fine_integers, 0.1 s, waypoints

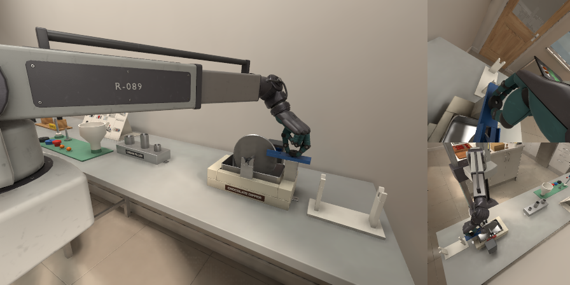R 629 -427 180, 1 0 -100, -36 -93 0, 21, tips 11 28 122, 25 64 123, 7 65 122, -8 29 64, -17 31 56. Base. Camera -77 -400 416, 89 34 -31, 36 -93 3
62860,-42665,18020,-30870,5784,-144,2108,1074,2834,12151,2478,6414,12273,658,6471,12248,-792,2854,6419,-1714,3144,5644,0,0,0

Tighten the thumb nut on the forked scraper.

63041,-42708,18110,-29320,11271,-19,716,2315,5995,10742,2118,4916,11822,560,4940,11583,-810,2877,6376,-1660,3122,5745,27,-87,-1
